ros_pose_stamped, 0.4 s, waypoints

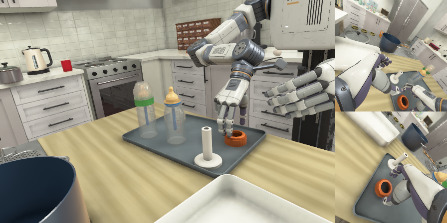R 578 12 56, 0 0 -100, 99 10 0, 75, tips 15 2 124, 24 91 126, 6 91 125, -10 41 66, -22 39 60. L 639 170 203, 7 -90 -44, -100 -7 0, 84, tips 15 3 124, 21 -96 125, 4 -96 125, -12 -97 122, -28 -98 106. Camera 1091 370 337, -57 -75 -33, -77 63 -10
right_pose: {position: {x: 0.5779, y: 0.0120, z: 0.0564}, orientation: {x: 0.670, y: 0.742, z: 0.000, w: 0.003}}
right_gripper: {position: 0.0745}
right_thumb: {thumb_x: 0.0149, thumb_y: 0.0018, thumb_z: 0.1245}
right_index: {index_x: 0.0237, index_y: 0.0912, index_z: 0.1256}
right_middle: {middle_x: 0.0061, middle_y: 0.0914, middle_z: 0.1254}
right_ring: {ring_x: -0.0101, ring_y: 0.0407, ring_z: 0.0656}
right_little: {little_x: -0.0216, little_y: 0.0386, little_z: 0.0597}
left_pose: {position: {x: 0.6388, y: 0.1701, z: 0.2031}, orientation: {x: 0.622, y: -0.577, z: 0.388, w: 0.361}}
left_gripper: {position: 0.0838}
left_thumb: {thumb_x: 0.0151, thumb_y: 0.0026, thumb_z: 0.1242}
left_index: {index_x: 0.0210, index_y: -0.0960, index_z: 0.1252}
left_middle: {middle_x: 0.0041, middle_y: -0.0964, middle_z: 0.1253}
left_ring: {ring_x: -0.0124, ring_y: -0.0968, ring_z: 0.1216}
left_little: {little_x: -0.0282, little_y: -0.0977, little_z: 0.1058}

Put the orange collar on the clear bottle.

right_pose: {position: {x: 0.5758, y: 0.0133, z: 0.0355}, orientation: {x: 0.670, y: 0.742, z: 0.001, w: 0.002}}
right_gripper: {position: 0.0744}
right_thumb: {thumb_x: 0.0149, thumb_y: 0.0019, thumb_z: 0.1245}
right_index: {index_x: 0.0237, index_y: 0.0914, index_z: 0.1256}
right_middle: {middle_x: 0.0060, middle_y: 0.0914, middle_z: 0.1252}
right_ring: {ring_x: -0.0102, ring_y: 0.0407, ring_z: 0.0649}
right_little: {little_x: -0.0214, little_y: 0.0386, little_z: 0.0598}
left_pose: {position: {x: 0.6385, y: 0.1698, z: 0.2034}, orientation: {x: 0.622, y: -0.577, z: 0.388, w: 0.361}}
left_thumb: {thumb_x: 0.0153, thumb_y: 0.0023, thumb_z: 0.1240}
left_index: {index_x: 0.0209, index_y: -0.0967, index_z: 0.1257}
left_middle: {middle_x: 0.0041, middle_y: -0.0960, middle_z: 0.1253}
left_ring: {ring_x: -0.0124, ring_y: -0.0971, ring_z: 0.1216}
left_little: {little_x: -0.0282, little_y: -0.0976, little_z: 0.1058}
